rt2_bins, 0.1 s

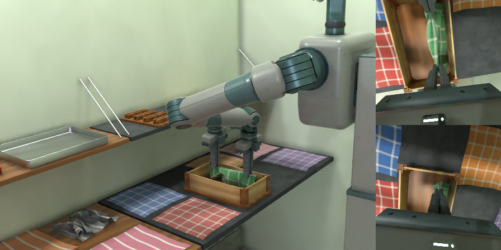R 588 -28 95, 10 -10 -99, 0 -99 10, 3. L 415 -27 96, 10 -10 -99, 0 -99 10, 9. Base. Camera -551 1476 816, 63 -73 -27, -77 -64 -4

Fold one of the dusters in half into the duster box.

0 128 133 124 126 128 128 251 128 133 123 126 128 128 247 128 128 128
